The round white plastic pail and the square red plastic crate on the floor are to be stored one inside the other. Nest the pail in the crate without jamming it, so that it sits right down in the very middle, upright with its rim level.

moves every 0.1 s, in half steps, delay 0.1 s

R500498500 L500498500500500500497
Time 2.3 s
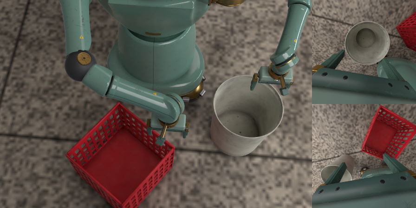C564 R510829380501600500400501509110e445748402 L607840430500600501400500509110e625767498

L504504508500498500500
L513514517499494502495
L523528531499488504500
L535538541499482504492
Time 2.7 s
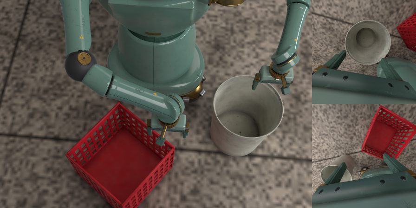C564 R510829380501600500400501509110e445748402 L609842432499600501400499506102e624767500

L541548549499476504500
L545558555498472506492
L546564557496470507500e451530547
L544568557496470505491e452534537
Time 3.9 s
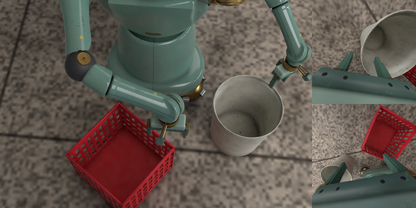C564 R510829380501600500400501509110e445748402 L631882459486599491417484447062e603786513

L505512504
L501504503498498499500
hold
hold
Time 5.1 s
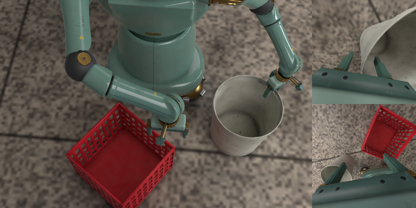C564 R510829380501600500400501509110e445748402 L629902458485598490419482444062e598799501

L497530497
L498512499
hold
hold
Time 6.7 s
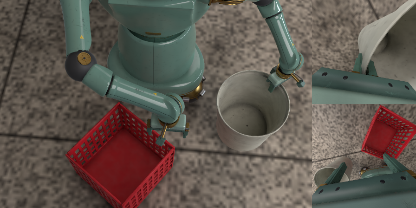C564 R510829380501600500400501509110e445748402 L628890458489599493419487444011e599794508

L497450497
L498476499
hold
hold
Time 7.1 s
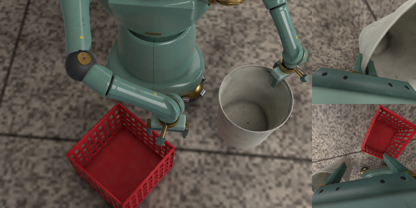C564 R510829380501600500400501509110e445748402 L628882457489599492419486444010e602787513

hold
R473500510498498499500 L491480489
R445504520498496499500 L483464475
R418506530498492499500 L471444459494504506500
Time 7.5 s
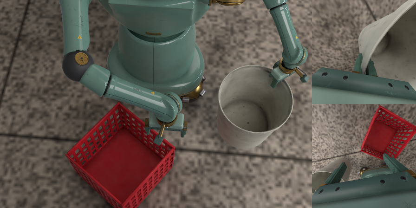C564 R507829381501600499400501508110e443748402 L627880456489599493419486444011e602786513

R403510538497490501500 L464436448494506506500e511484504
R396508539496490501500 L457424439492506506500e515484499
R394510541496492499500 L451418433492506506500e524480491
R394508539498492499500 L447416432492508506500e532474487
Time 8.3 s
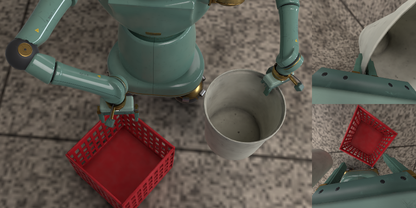C564 R465833396502600494400502494110e403743408 L609851431488599493414486451010e614777507

R396508541497490501500 L428432430494510506500
R396508539497492501500 L423436433491510508500
R396510539496492499500e405512589 L419440433491510508500e530492422
R396510539496490499500e402530611 L409446436493512508500
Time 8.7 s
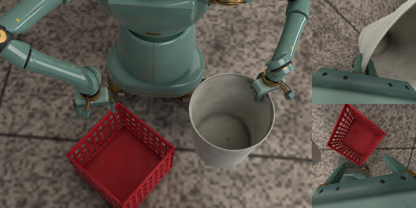C564 R443835404502600491401501487110e384741420 L594838417488599492411486457010e624773491

R396510539496490501500e410532624 L405454437493512508500
R406508536497492501500e432522617 L408466446494512511500
R413508534497494501500e449514610 L415476453494510511500e486534422
R411508534497492501500 L408482455495510509500e460580436
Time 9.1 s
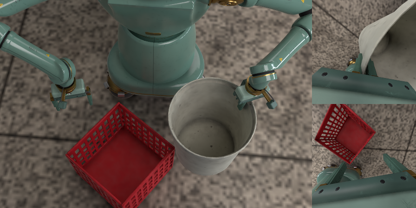C564 R422837412503599489402501480110e366746445 L577831406488599493408486464010e630767467

R406508536496492501500 L393488454494510511500e443594431
R408508535496492499500 L385490458494512513500e434580426
R418508530496494499500 L383492465494512511500
R438504522497494501500 L383490472495512509500
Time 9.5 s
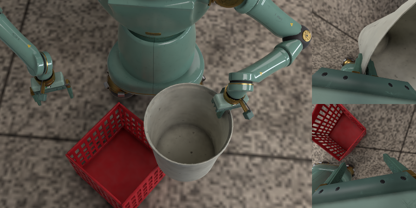C564 R405839418504599487403501475110e359746468 L559830398486599493406485471011e620784451

R461502515 L384492481497512509500
R480500508 L382492488499512510500e413544439
R492500504498500499500 L384490495499510510500e410538447
L384490502497510509500e410530453
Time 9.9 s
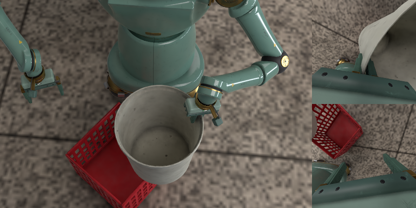C564 R395840421504599486404500472110e358746479 L532830393485599494403484480010e602795434

R499498502500500500500 L384490508497512509500e410524460
L389490512499512510500e414520467
L400490515501510511500e422516476
L420494513499506510500e436514489
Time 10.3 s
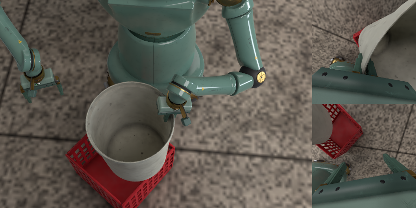C564 R395840421504599486404500472110e358746479 L508830394485599495402484488010e582800423

L439500513499504510500e451514501
L456508511499504510500e467516512
L474514508e481518519
L488514504e491516520
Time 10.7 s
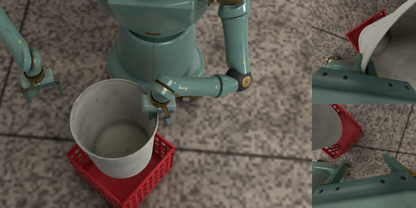C564 R395840421504599486404500472110e358746479 L496832396484599495402483491010e570802421

L497508503e499510515
L499500504e503506511
hold
hold
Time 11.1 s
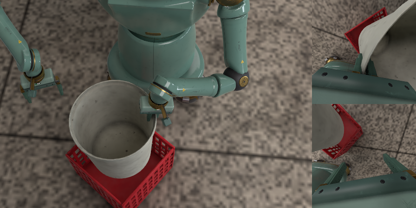C564 R395840421504599486404500472110e358746479 L496835396484599495402484491010e569804423

hold
L499494502499500510500
hold
hold
R501498503 L497492501497500508500
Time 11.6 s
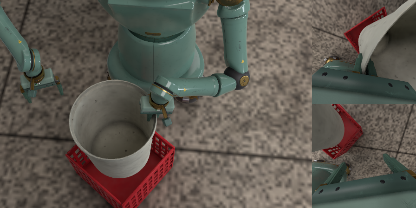C564 R395840421504599486404500472110e358746479 L496835396482598496402482491010e569804424

hold
hold
hold
L498520499
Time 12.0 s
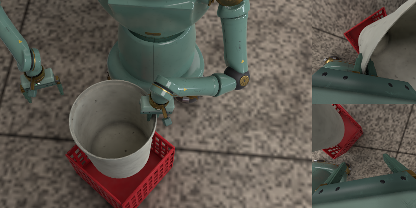C564 R395840422504599486404500472110e358746480 L496835396482598495402482491010e569804424

L499550497
L500580500
L498598499
L497606501497500508500
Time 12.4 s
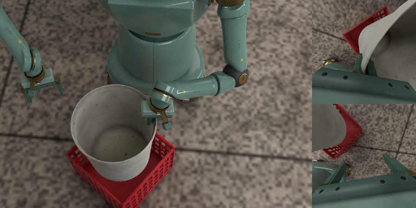C564 R395840422504599486404500472110e358746480 L496843396482598495402482491010e569808429

L497608501
L499608502
L499610502501502509500
L499608502
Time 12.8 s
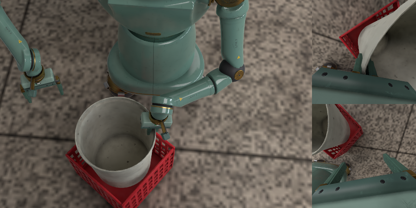C564 R395840422504599486404500472110e358746480 L496870396482598494402482491011e567812436

L499606502e469506498
L497594501e467504498
L500576500e466502495
L499554504e473504498
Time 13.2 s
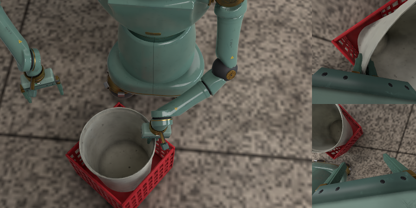C564 R395840422504599486404500472110e358746479 L496893395482598495402482491012e560813437

L499534502e480504496
L497516501497500508500e491506497
L500504500e499506497
Le501504496
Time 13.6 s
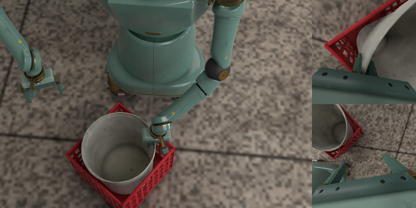C564 R395840422504599486404500472110e358745479 L496903396482598495402482491012e555812437

L497494501
hold
hold
hold
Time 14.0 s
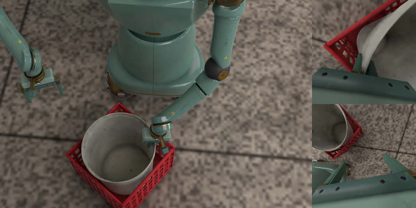C564 R395840422504599486404500472110e358745479 L496904396482598495402482491012e555812437

hold
L496492499
hold
hold
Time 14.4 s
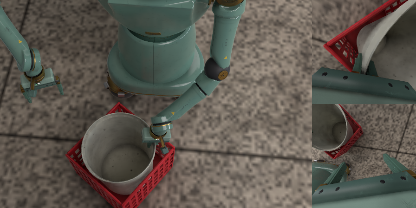C564 R395840422504599486404500472110e358745479 L496904396482598495402482491012e555812437

hold
L498500499499500510500
L498506499498500514500
L500508500
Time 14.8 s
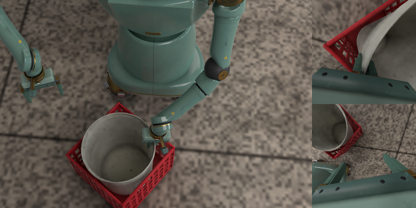C564 R395840422504599486404500472110e358745479 L496904396481598495402481491012e554812437

L499508502499500510500
L499506502
L498506499500500500512
L498502499
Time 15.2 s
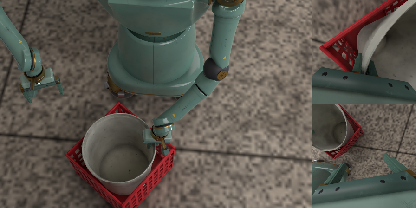C564 R395840422504599486404500472110e358745479 L496907396478598495403478491012e553812437

hold
hold
L502496501
L506478502
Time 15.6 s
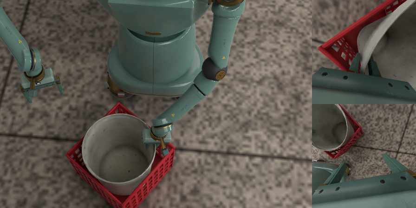C564 R395840422504599486404500472110e358745479 L496907396479598495403479491024e552812437

R500498500 L509456503e549508504
L517430506
L523410508502500501509
L525394506
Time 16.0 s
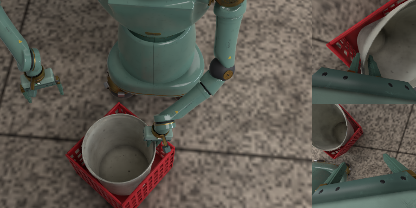C564 R395840422504599486404500472110e358746479 L497899396479598494403478491024e561813438

L525390506500498500540
L525392506501498498538e552486496
L523400506503500499540e544484487
L520420504503500499539
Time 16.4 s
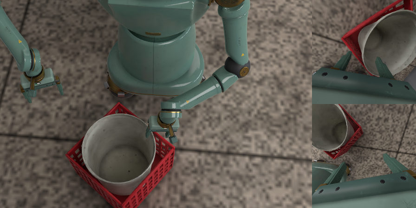C564 R395840422504599486404500472110e358746479 L502879397478597494403478491072e574812440

L513444504
L508470501
hold
L500498500500500500500
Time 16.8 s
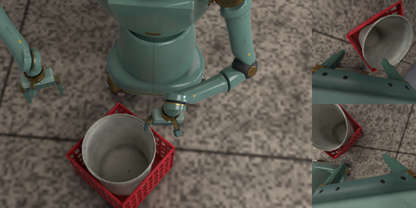C564 R395840422504599486404500472110e358746480 L505864398479598495403478491110e579810438

hold
hold
hold
hold
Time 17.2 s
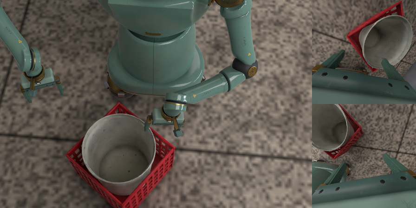C564 R395840421504599486404500472110e358746480 L505864398479598495403478491110e579810438

hold
hold
hold
hold
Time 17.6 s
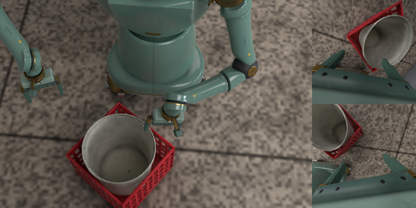C564 R395840421504599486404500472110e358746480 L505864398479598495403478491110e579810438

done
